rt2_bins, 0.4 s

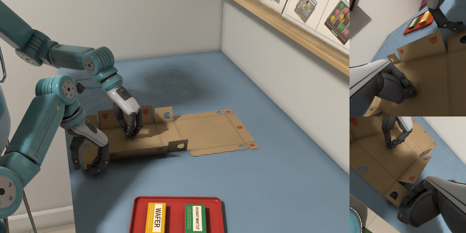R 322 -136 831, -30 0 -96, 95 -3 -30, 19, tips 15 29 124, 21 62 125, 4 64 125. L 459 15 815, 1 -1 -100, -65 76 -1, 0, tips 13 -44 123, 21 -48 124, 5 -48 124. Base. Camera 291 -1071 1475, 24 84 -48, 96 -27 0

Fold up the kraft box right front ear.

0 128 142 146 128 128 128 200 128 128 128 128 129 128 128 128 128 128 128 128 128 128 128 254 128 128 128 128 128 128 128 128 128 128 128 128
